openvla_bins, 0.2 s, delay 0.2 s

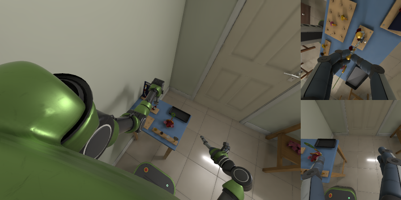R 392 263 727, 32 -22 92, 91 34 -23, 126, tips 0 -75 146, 12 74 147, -12 74 147. L 55 20 1040, -8 78 62, 24 -59 77, 0, tips 0 9 145, 12 -10 146, -12 -8 147. Base. Head 32 56. Camera 1024, 0 -56 -83

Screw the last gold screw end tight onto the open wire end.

128 128 128 128 128 128 255 128 128 128 128 128 128 128 128 128 128 128 128 128 128 128 32 128 134 129 128 123 129 128 122 128 128 128 128 128 128
